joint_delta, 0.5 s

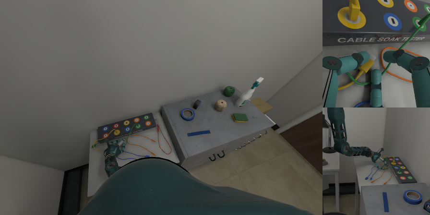R joints -48 2 72 -69 -29 -165, 477 194 34, 74 -36 -57, -46 -89 -4, 28, tips 0 -21 153, 19 11 153, -20 12 153. Torso joints 772. Base. Camera 103 -18 860, 59 -14 -79, -23 -97 0

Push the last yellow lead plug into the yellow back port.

R446566479537302515498t500500500i500500500m501499500 B500500500
